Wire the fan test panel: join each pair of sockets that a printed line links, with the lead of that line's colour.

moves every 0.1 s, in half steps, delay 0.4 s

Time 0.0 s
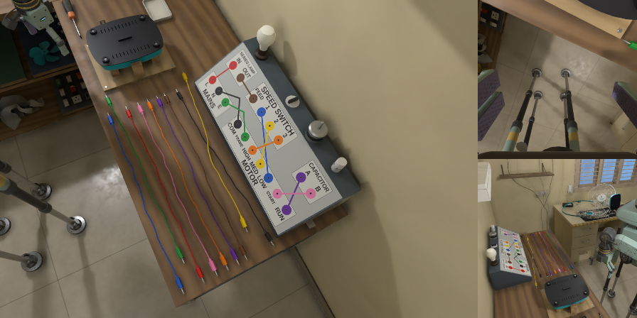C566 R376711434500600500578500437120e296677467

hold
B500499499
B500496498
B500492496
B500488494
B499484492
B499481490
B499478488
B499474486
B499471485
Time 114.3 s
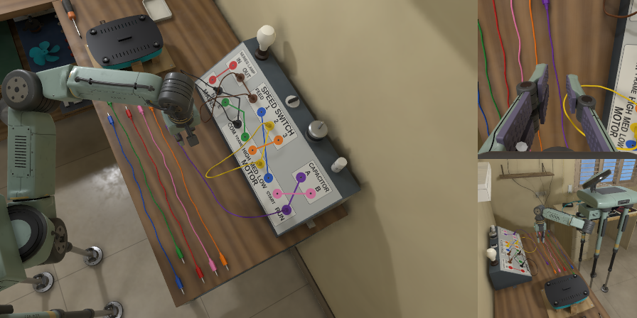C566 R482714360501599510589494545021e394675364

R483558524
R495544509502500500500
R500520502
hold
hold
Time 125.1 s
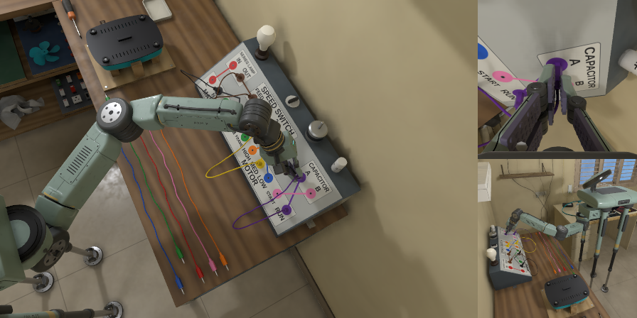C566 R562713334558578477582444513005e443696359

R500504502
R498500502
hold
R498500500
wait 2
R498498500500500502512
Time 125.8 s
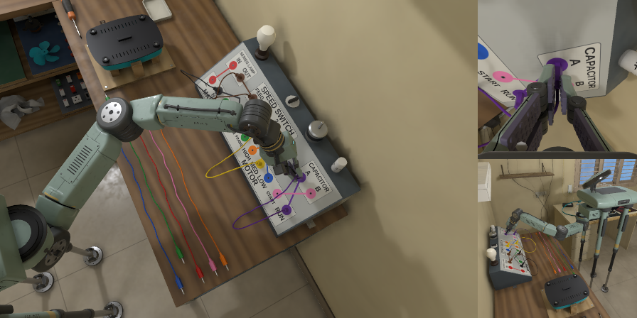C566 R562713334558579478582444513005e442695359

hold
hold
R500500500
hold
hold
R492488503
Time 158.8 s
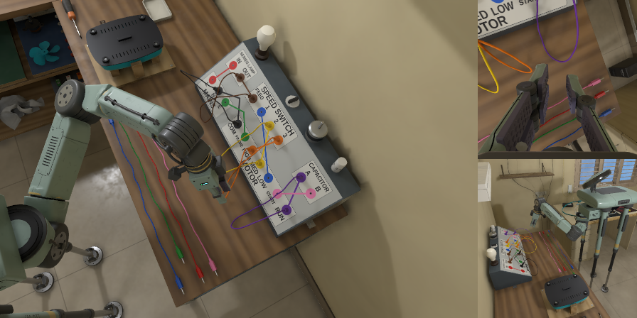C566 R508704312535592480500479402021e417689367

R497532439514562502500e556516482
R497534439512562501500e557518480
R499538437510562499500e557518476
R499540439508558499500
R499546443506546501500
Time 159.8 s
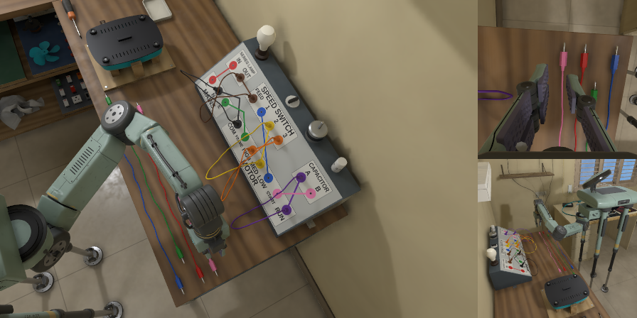C566 R506723279512597479413500451021e445697358

hold
hold
hold
R500518500
R500536500
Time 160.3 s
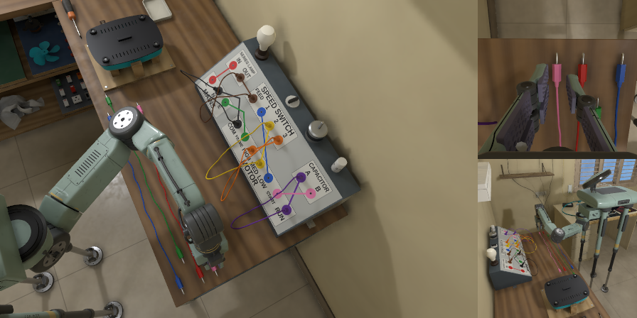C566 R506734275511597478411500454021e448703357

R502544502
R502540502
R500536500
R498530500e496510504
R500522500e496506504
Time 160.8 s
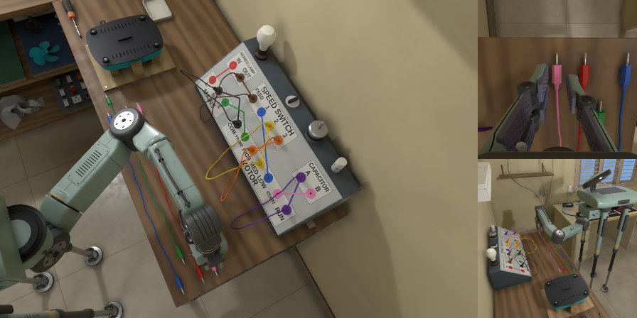C566 R506739275511597478411499454021e448705358

R500518500e498506502
hold
R500502500
R500502500500500500487
hold
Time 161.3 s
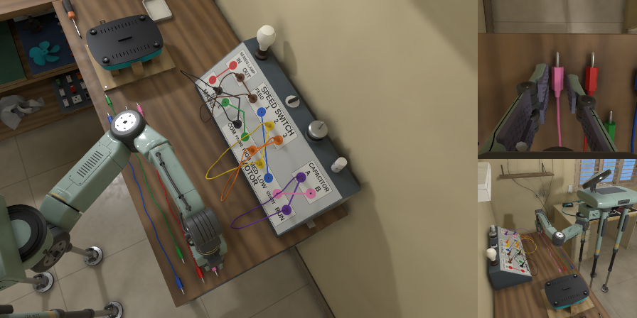C566 R506747275511597478411500454021e447709359

hold
R500502500500500500500
hold
hold
hold
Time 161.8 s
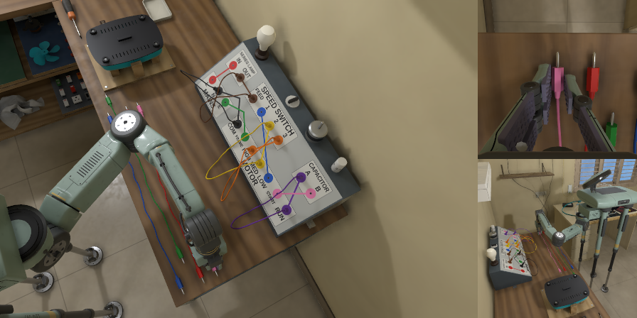C566 R506748275511597478411500454014e447710359

hold
R500472500
R502440502
R503408510500498500500e503452492
R506392521498492500500e495444495
R504400531490472503500e477452505
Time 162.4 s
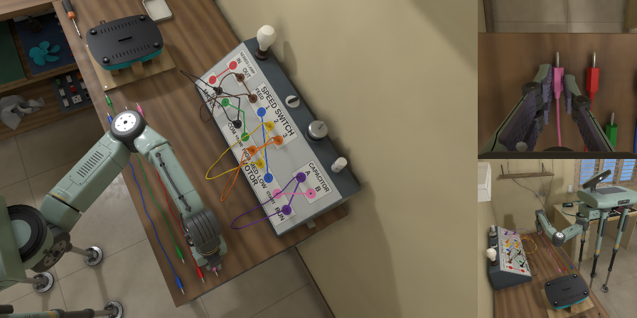C566 R506747275511597478411500454013e447710359

R502422536483450506500e464470516
R504444539479442508500e459484519
R506454535479440510500e459486519
R510460533477440511500e462486516
R514464534477442511500e466492514
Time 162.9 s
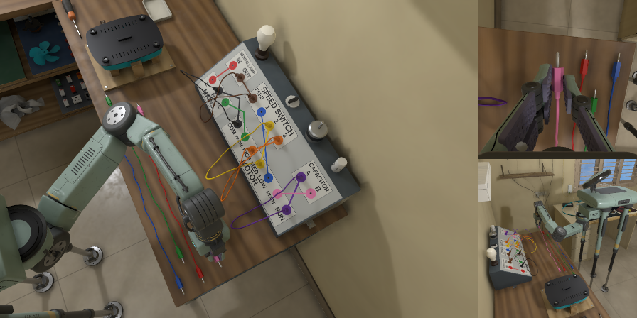C566 R506723280513596476419496442013e445699358

R520468535476442513500e468492512
R524470535474444515500e475492509
R530472536474444515500e479494508
R534474536472444517500e485494504
R538478535472446517500e490494503
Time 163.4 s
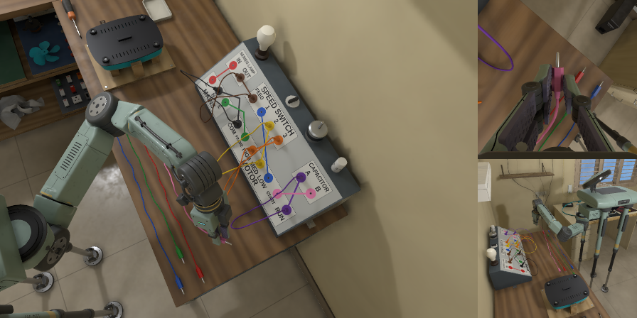C566 R509712289521591465462475411013e435695363

R542478535472446519500e492494501
R542478535472446519500e496494500
R540482533471448521500e498496500
R541484531469448521500e500496500
R541486529467450522500e502496498
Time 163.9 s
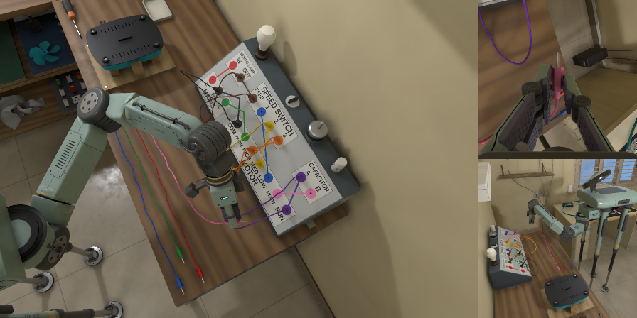C566 R518705299527585455515450415013e430693364

R537490527467452524500e502498498
R536496522467452524500e500502500
R534510522465452526500e498510504
R534528522467456526500
R535554524473466521500
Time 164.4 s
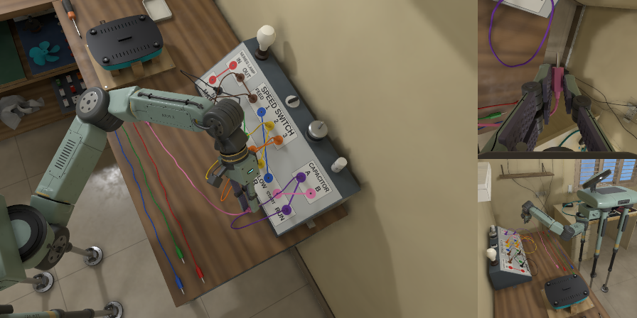C566 R529700307534577446560438449013e430692364

R535576526482478512500
R533582526491490505500e511546505
R531572524e516532500
R530558520
R524544517
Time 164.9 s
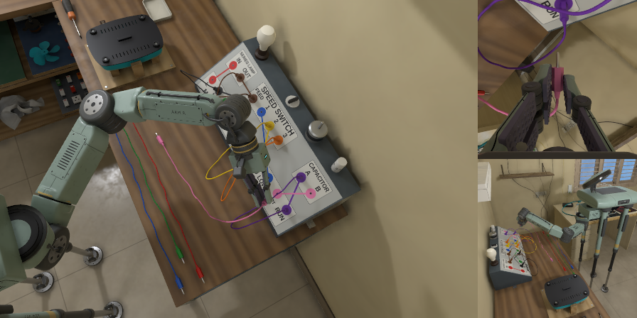C566 R538708313539569439584447493013e431696365

R513524512
hold
hold
hold
hold
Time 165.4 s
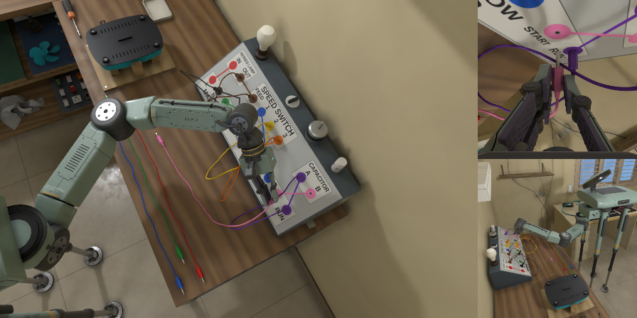C566 R546724319540568439585448497013e434706365

R505506507
R509514511
R509516511
R507510509
R505506509
R503506506
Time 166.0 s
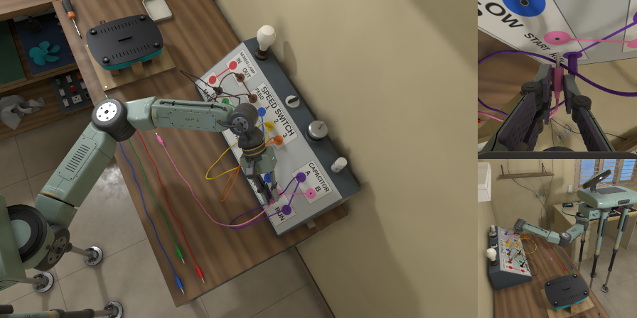C566 R546725320540568439585447497013e435706365

R504504504
R502502502
R502502502
hold
hold
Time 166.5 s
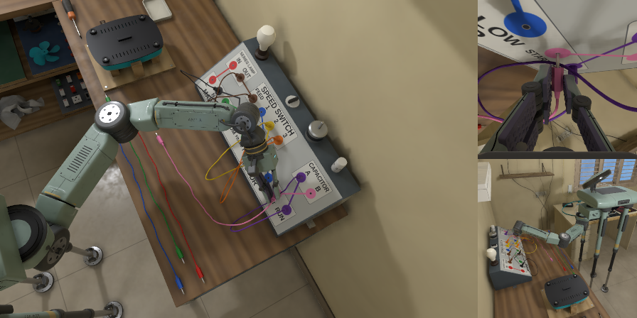C566 R548727322540568439585447497013e436708365

hold
R501502506
R501500510
R500500516
R502502518
R502502518
R502504516506496501500
R503504510516490500500
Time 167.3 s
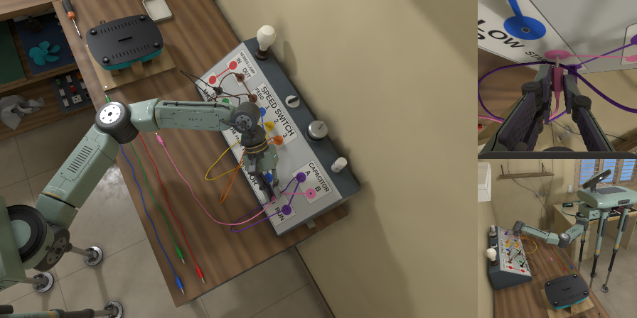C566 R548727323540568438585447496013e436708364

R503504506528482499500e479452504
R502502502534480500500
R500502500532480500510
R500504500520486498505e488456497
hold
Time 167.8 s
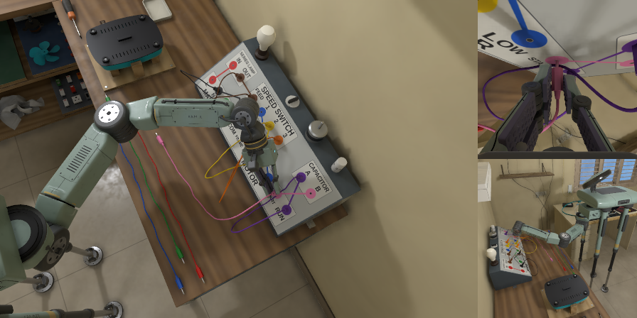C566 R548727326541570442585447496013e435707365

R500500500502500500500
R498496500502500500500
R493488493514492500500
R489482491524484499500
R491484491518488498500
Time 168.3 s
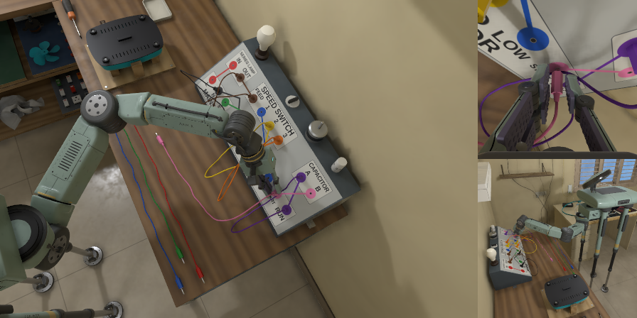C566 R548727326548580464585448497018e431695364

R494492497
hold
hold
hold
R500500498500500502482
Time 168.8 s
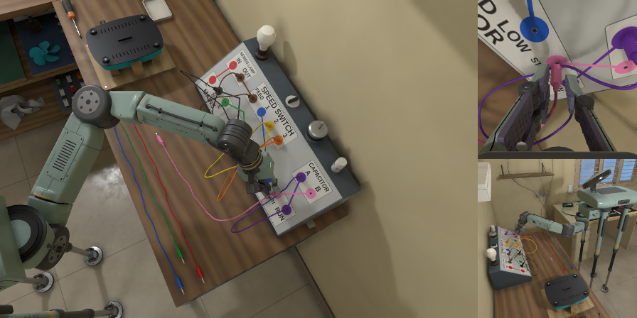C566 R546724324551583478585447497018e429686363

hold
hold
hold
hold
hold
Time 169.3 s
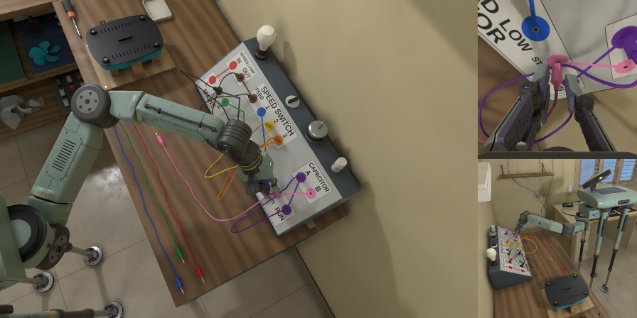C566 R546724324550584478585448497016e429686363

hold
hold
R502502502
R504508504
R507512505
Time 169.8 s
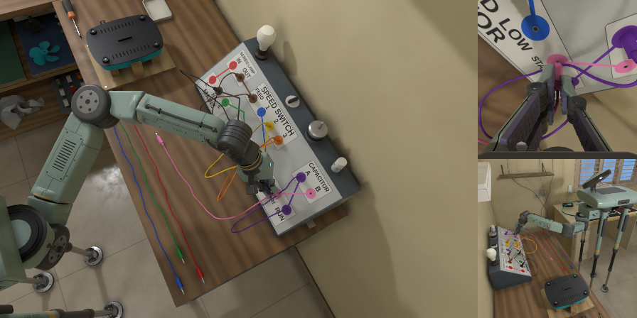C566 R546724324550584478585448497005e429686363

R509518507
R511520507502500500500
R511522507
R511524509
R513526510
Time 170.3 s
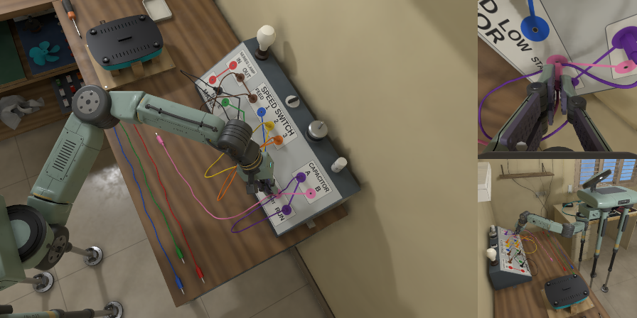C566 R546724324550583477585448497005e430687363

hold
hold
R511522509
R509520509
R511522511
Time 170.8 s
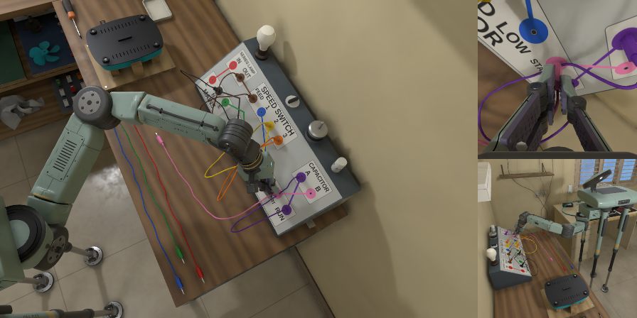C566 R547725325550583476585447496005e430688363

R511524511
R511526509
R509528507
R511526505e502494496
R513526506
R515522508
R515522510
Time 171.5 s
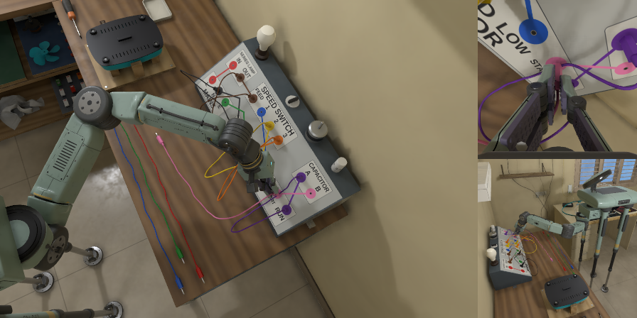C566 R547725325551583476585447496005e430689363

R513522510
R511524507
hold
hold
R511522509
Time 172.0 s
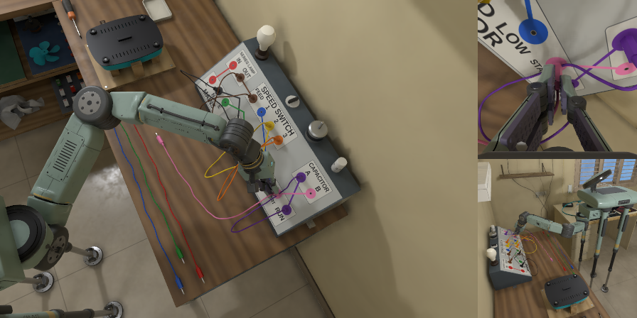C566 R547725325550583476585448496005e430688363

hold
R511524511
R513526514
R511528511
R509530507504496500500
R511528505
R514526504
R515524506
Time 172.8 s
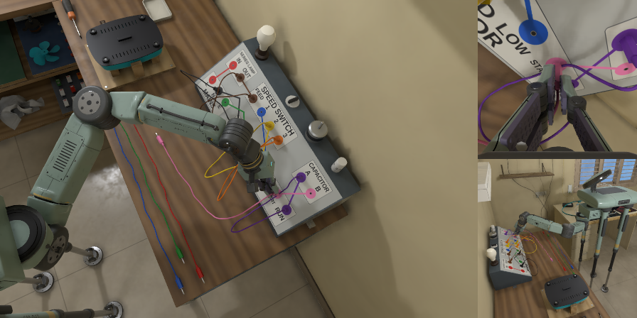C566 R547725325550583476585447496005e430688363

R515522508
hold
R511524507
hold
hold
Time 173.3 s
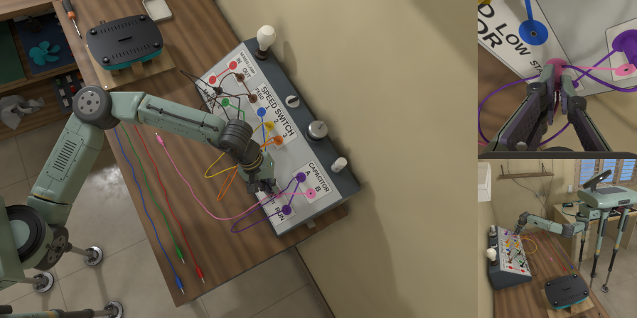C566 R547725325551583477585447496005e430688363

R507518505
R504510502
R500504500
R498500498
hold
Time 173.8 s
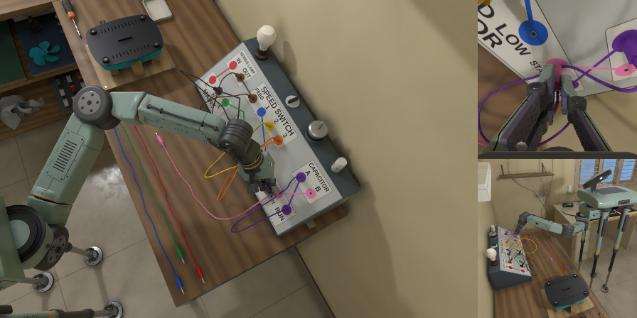C566 R547725325551583476585447496005e430688363

hold
hold
R500500500500500500512
hold
hold
